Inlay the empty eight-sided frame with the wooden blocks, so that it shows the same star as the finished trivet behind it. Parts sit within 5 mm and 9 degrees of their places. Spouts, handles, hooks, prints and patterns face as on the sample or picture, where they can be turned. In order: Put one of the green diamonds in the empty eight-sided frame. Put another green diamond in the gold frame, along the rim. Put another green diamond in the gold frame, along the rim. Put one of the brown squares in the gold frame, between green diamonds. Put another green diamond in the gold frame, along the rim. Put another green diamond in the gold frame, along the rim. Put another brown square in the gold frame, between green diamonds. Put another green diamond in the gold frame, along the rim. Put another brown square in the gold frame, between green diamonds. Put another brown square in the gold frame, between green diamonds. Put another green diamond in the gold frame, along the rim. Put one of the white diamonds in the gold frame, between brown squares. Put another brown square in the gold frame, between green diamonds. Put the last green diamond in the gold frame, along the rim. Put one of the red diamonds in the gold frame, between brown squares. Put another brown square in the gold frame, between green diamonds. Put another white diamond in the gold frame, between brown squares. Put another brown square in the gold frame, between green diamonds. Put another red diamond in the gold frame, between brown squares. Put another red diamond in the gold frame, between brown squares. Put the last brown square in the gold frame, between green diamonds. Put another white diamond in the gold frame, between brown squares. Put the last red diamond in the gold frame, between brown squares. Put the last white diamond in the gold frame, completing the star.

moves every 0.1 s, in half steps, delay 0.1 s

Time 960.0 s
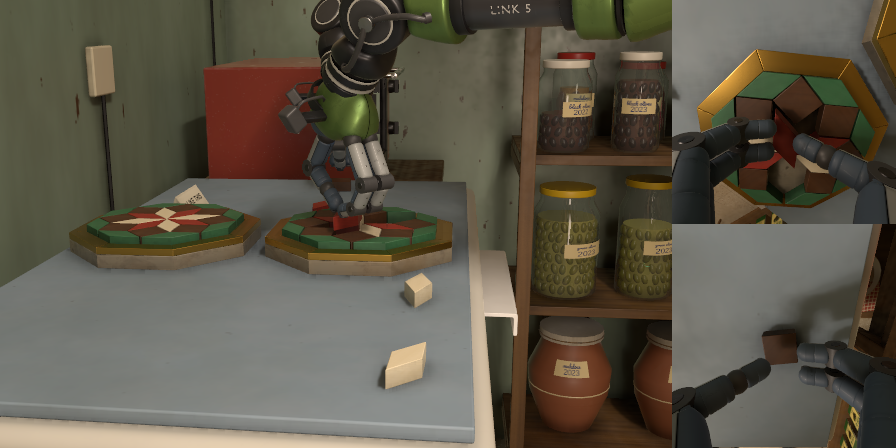C514 R498557572500600500506500600023t500480629i512520631m488520630e568472546 L498553474500600500441500581014t500517629i512485631m488485631e582485417

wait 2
R503502497t500495500i500505499m500505500 L501498496
R501508496501498502500 L501500496498498500500
R500514498i500504500m500504500 L501504496
R500516498 L500508498
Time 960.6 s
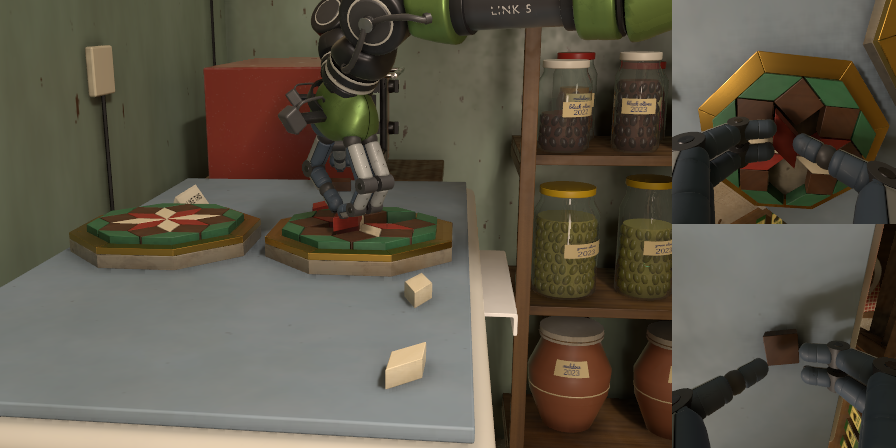C514 R498558571500600500506500600029t500477629i512522630m488523630e568472546 L497553474500600500441500581014t500517629i512485631m488485631e582485417

R500516498 L500514498
R500514498 L500518498
R500512498 L501516494t500494497i500504498m500503499
R502508499 L498512489
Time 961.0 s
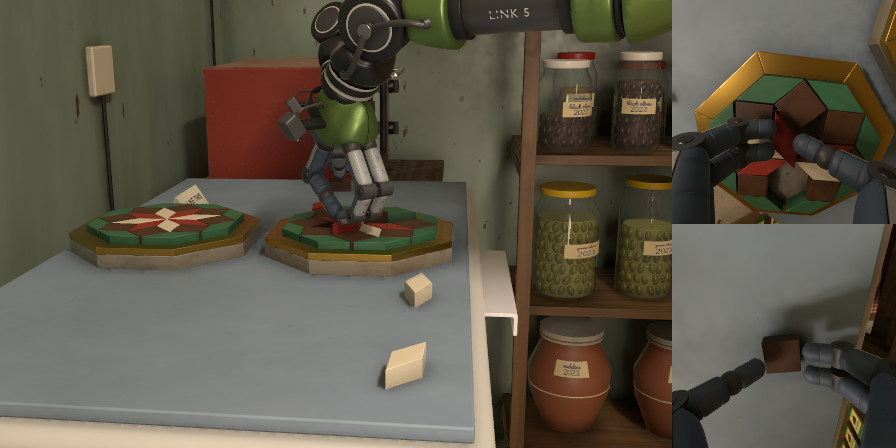C514 R498561571499600500505500600033t500475629i512524631m488524631e567471547 L497555474500600499440501580014t500517629i512485631m488485631e582485417

L500508490
R502500499
hold
hold
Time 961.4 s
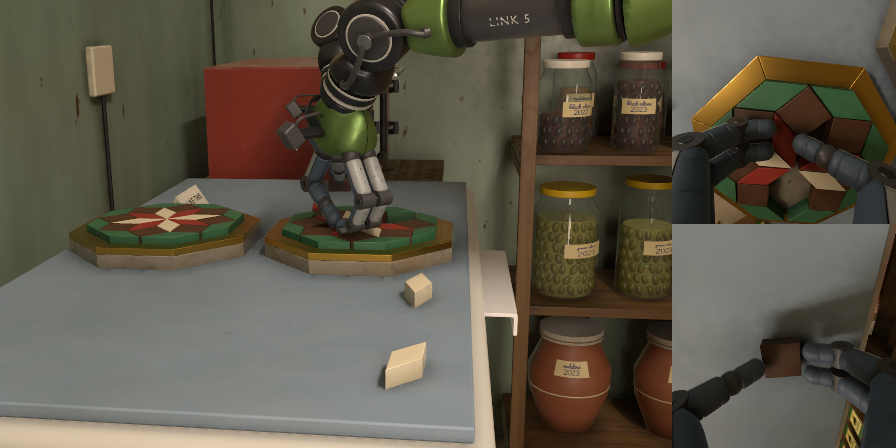C514 R498562571499600500505500600033t500475629i512524631m488524631e566470547 L497557473500600499440501580014t500516629i512485631m488485631e582485417

hold
Rt500504500i500495500m500495500 L500498498t500497499i500502499m500502500
L500496498t500501500i500501500m500501500
R503498497t500504500i500495500m500495500 L500492498t500502500i500498500m500498500
Rt500504500i500499500m500495500 L501488496t500503500i500497500m500497500
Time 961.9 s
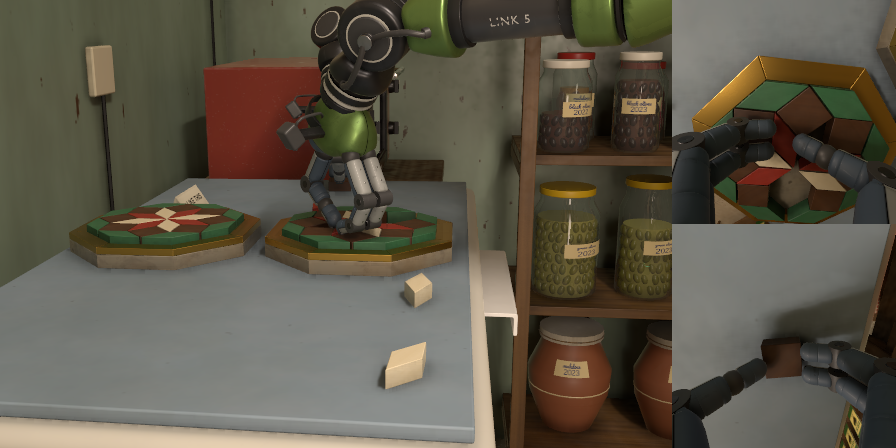C514 R498562572499600500505500600027t500477629i512521631m488522631e566470547 L497557473500600499440501580014t500516629i512485631m488485631e582485417

Rt500504501i500501500m500501500 L502480490502496500500t500503500i500496500m500496500
Rt500504501 L505472479502490500500
R503498497t500501500i500497499m500497499 L508472459500484500500i500498500
R502492499t500502498i500495498m500494498 L511478437500480500500t500501500
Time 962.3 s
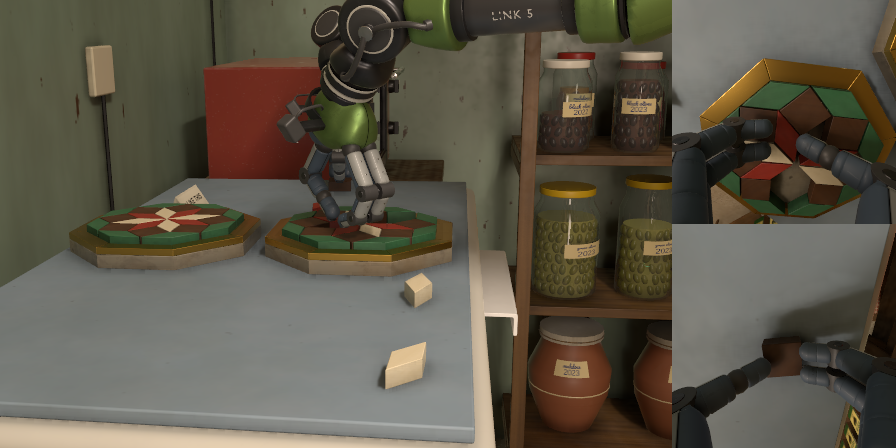C514 R498562571499600500505500600025t500480630i512522631m488522631e566470547 L497554471500600500439500579021t500520629i512482631m488481631e583485416

R503474495t500504497i500493497m500492497 L513488419500478500500
R503452486i500494498m500494498 L513494407500476500500
R509436461500502500500 L517498401500476500500
R515434434t500507496 L517500399500476500500
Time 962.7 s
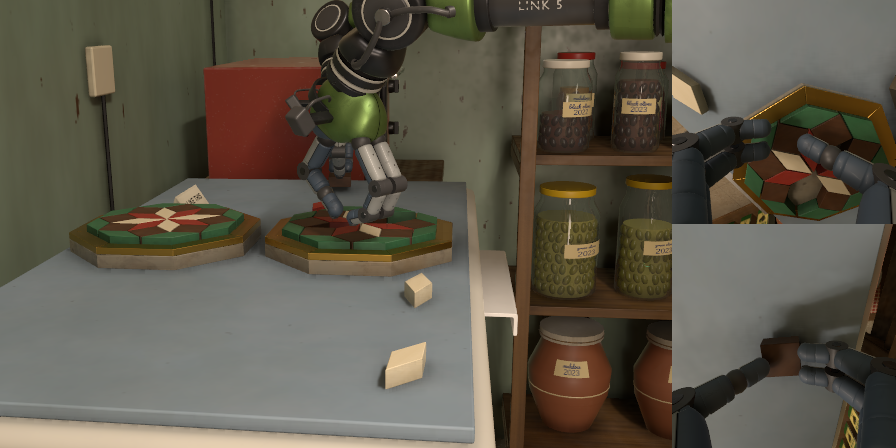C514 R498559571499600500505500600024t500479630i512520631m488520631e569472545 L499552460500600500430500571022t500520629i512481631m488481631e590485412

R524454403500504500500 L516500397500476502500
R528474381500504500500 L515500399500474502500
R530492369500506498500 L515500399498474500500
R529498365 L515500399498476500500
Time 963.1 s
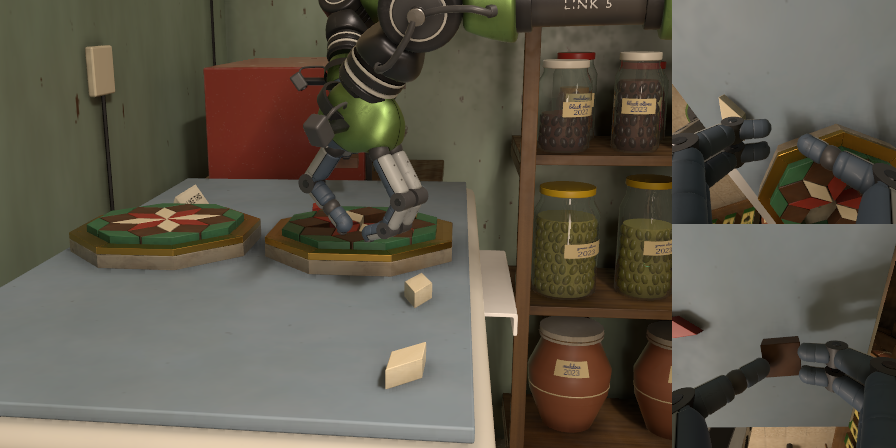C514 R501550557499600500507500600024t500479629i512520631m488520631e579479536 L501552443500600501420499560022t500520629i512481631m488481631e598485409

R531500366498504500500 L515498399498476500500
R531500366498504500500 L515500399500476500500
R531498366498504500500 L515500401500476500500
R531498366498504500500 L517500401500476500500
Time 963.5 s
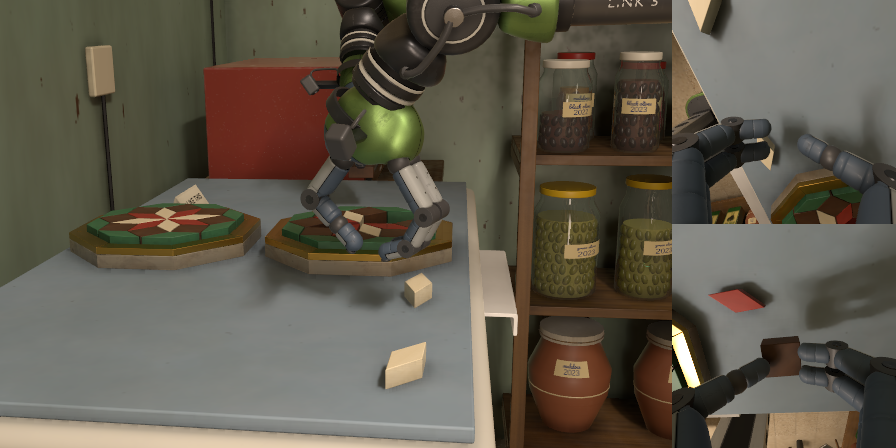C514 R506550535500600501510499600024t500479629i512520631m488520631e589483526 L503552426500600501412500548022t500520629i512481631m488481631e604485410

R531498366498506501500 L517500401498476500500
R531500366 L517500401498476500500
R530504369498504501500 L514508403498476500500
R528508377498504500500 L513516409500476502500
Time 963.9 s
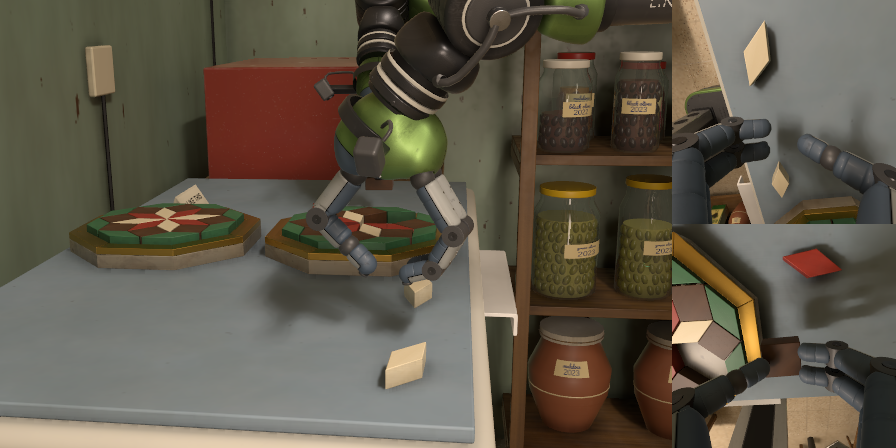C514 R511550512500600501513499599024t500479629i512520631m488520631e598485521 L506552409500600501406500535022t500520629i512481631m488481631e607484412

R523514399500504500500 L512526423500478502500
R518516422500504500500 L510528441498482500500
R511512453 L508522467498488500500
R507506479
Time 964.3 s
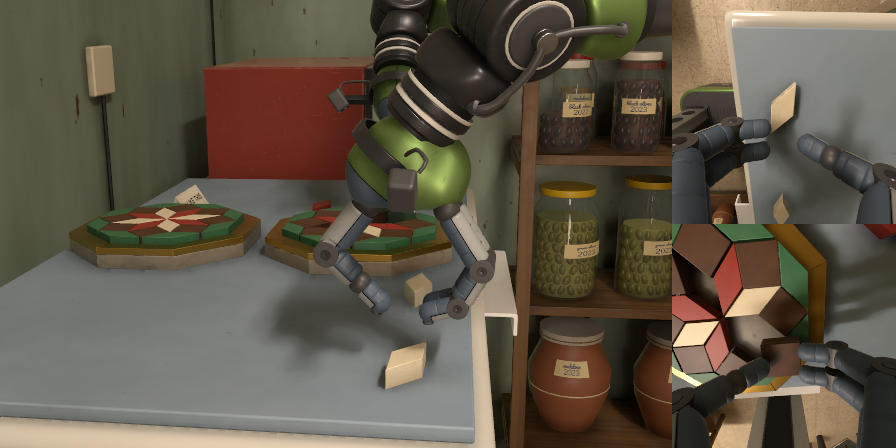C514 R515552493500600501515499599024t500479629i512520631m488520631e602485519 L508556395499600501403499523022t500520629i512481631m488481631e607484415

L503504497
R504500501498500501500
hold
L502498500
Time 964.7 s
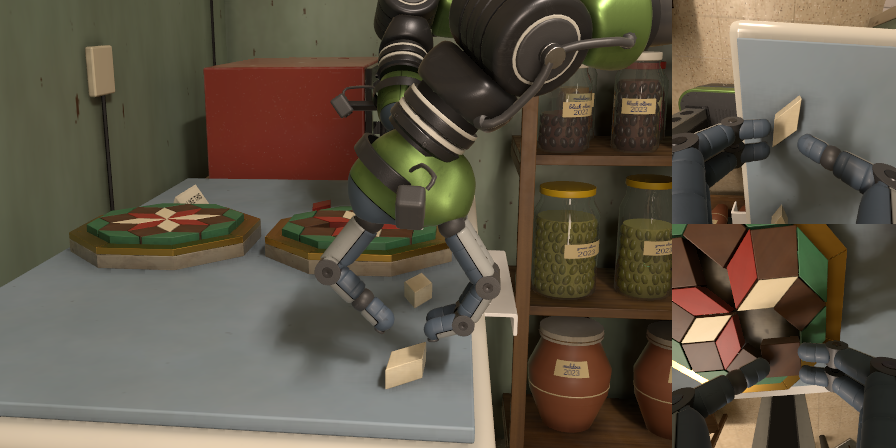C514 R515553491500600500515500599024t500479629i512520631m488520631e603485519 L508557393500600500402500520022t500520629i512481631m488481631e606484415

hold
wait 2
R501500502 L503498503
hold
hold
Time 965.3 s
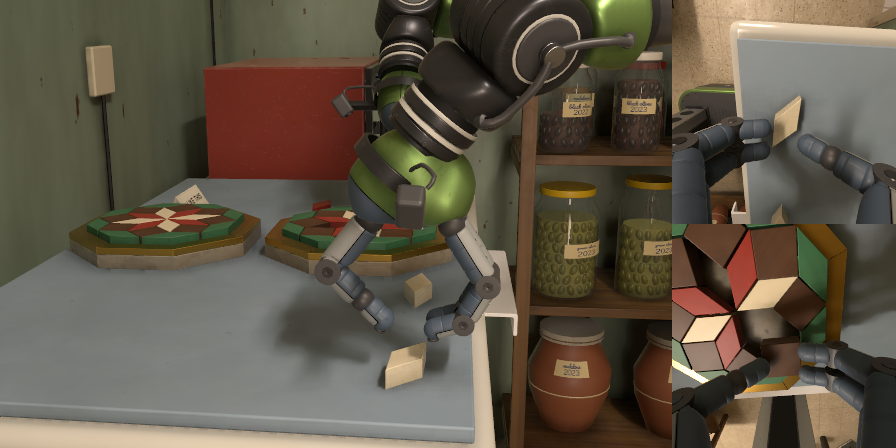C514 R515553491500600500515500599024t500479629i512520631m488520631e603485519 L508557393500600500402500520022t500520629i512481631m488481631e606484415

hold
hold
R502498500500502500500 L502504500
R502500500500504500500 L502510500
R502504500 L502514500
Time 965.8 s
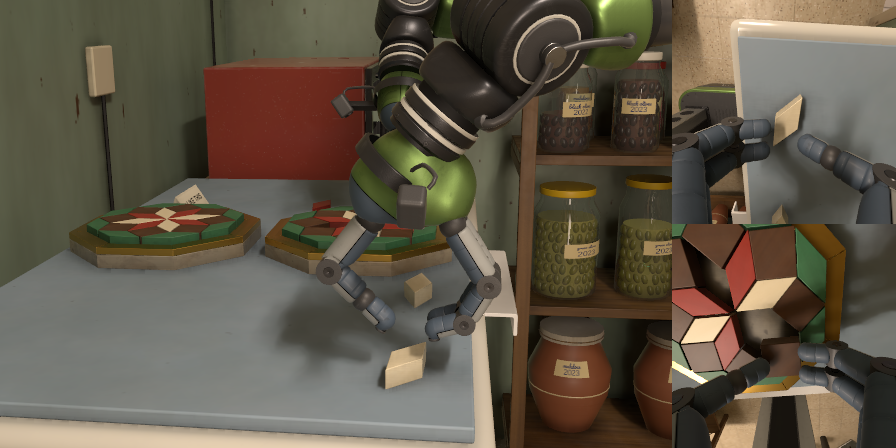C514 R515553491500600500516500599024t500479629i512520631m488520631e603485519 L508557393500600500402500520022t500520629i512481631m488481631e607484415

R502508500 L500516500
R502514500 L502518500
R502518500 L502516500
R504518501 L502512500
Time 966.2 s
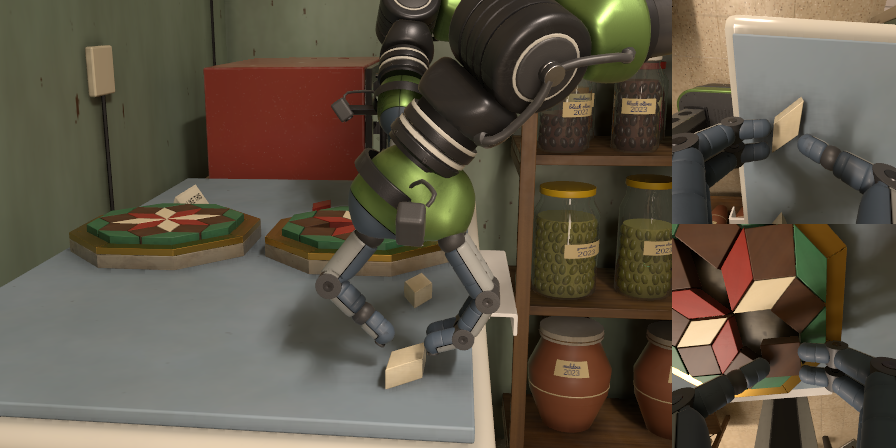C514 R515555491500600500517500599024t500479629i512520631m488520631e603485519 L508560393500600500402500520022t500520629i512481631m488481631e606485415

R506514501 L502508500
R506508501 L502504500
hold
R504502501
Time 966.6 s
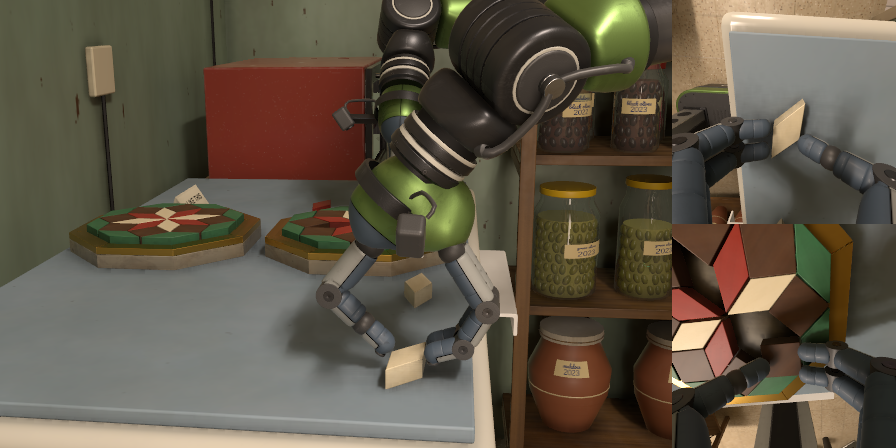C514 R516557491500600500517500599024t500479629i512520631m488520631e603485519 L508562393500600500402500520022t500520629i512481631m488481631e605485415

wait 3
R504498501t500503498i500498499m500497499 Lt500495500i500505500m500506499
Rt500501500i500499500m500499500
R504494501t500498500i500502500m500502500 Li500505500
R504490501t500497500i500503500m500503500 Lt500501500i500505500m500499500
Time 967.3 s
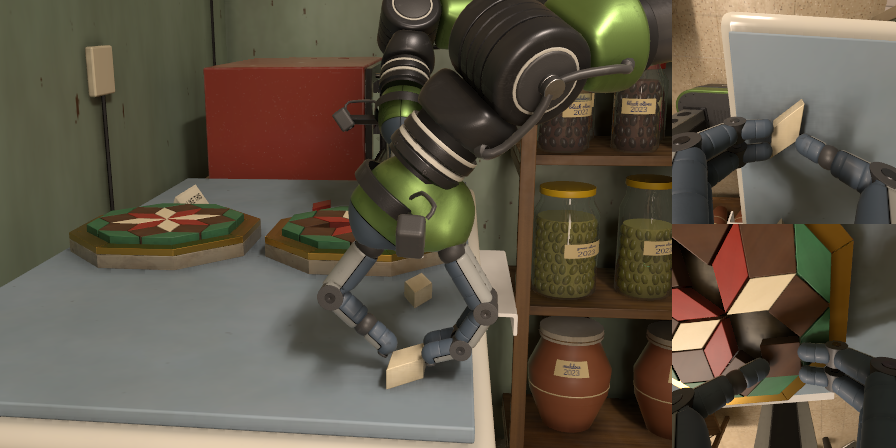C514 R516557491500600500517500599025t500479629i512520631m488520631e603485519 L508562393500600500402500520016t500517629i512484631m488484631e605485415

R499480504500494500500t500496500i500505500m500505500 Lt500499499i500501499m500501499
R496472509500488500500 Lt500497498i500502498m500503498
R487472520500480500500 L500498500t500494497i500503497m500504498
R481478528500474500500m500501499 L500492502t500495498
